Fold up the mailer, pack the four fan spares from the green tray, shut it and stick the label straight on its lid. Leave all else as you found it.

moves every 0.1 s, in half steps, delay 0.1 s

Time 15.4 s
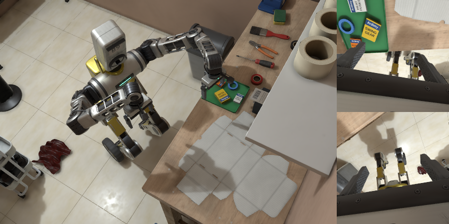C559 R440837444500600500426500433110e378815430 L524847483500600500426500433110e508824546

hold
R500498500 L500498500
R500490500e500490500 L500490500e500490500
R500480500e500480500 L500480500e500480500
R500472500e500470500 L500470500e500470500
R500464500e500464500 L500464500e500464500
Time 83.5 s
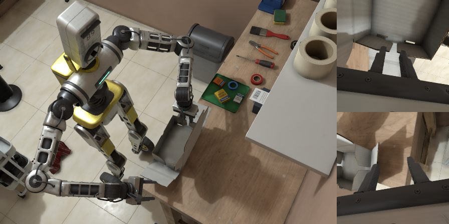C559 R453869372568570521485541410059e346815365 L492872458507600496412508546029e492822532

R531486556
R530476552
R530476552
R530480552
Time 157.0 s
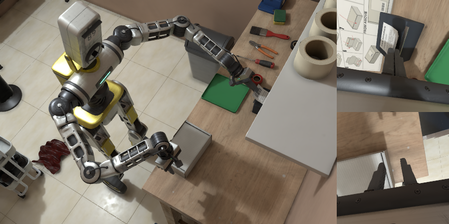C559 R477852388520597486442500418032e399815373 L578861489567562459448579533000e488815559

L502434496
L501424496
L487432490498500500500
L470450484498500498500
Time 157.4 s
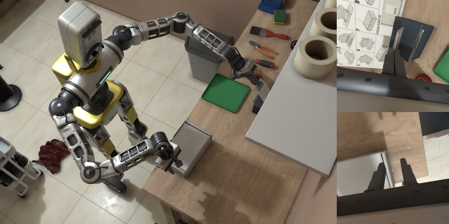C559 R477852388520597486442500418032e399815373 L578846488567562459448579533000e489810560

L445472473499502496500
L424488464497502496500
L407500458497502496500e487498527
L399502455497502494500
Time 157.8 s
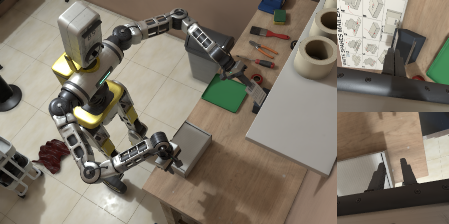C559 R477852388520597486442500418032e399815373 L564840481568559457450581531000e487808565

L397502453495502493500
L395504452495502495500
L395504452497504496500
L395502450497504496500
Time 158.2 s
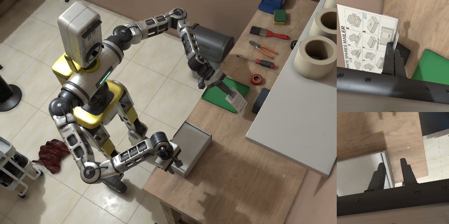C559 R477852388520597486442500418032e399815373 L541841471570554454455584529000e485810567

L395504450497502496500
L397504453497502494500
L397504455497502494500
L397504453495502493500e516530436
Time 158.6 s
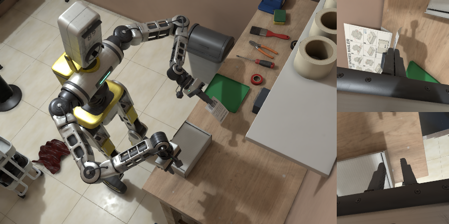C559 R477852388520597486442500418032e399815373 L517841460572549451460587528000e487815561

L398504449495502493500
L402506443497502494500
L410514434497502494500
L419520423495502493500
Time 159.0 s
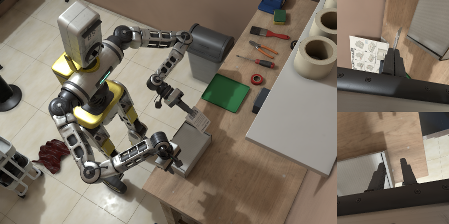C559 R477852388520597486442500418032e399815373 L495842449573544448465590525000e490824543

L428524416493500491500e479540382
L436526415493500491500e470532387
L447522429495500493500
L462516449497500496500
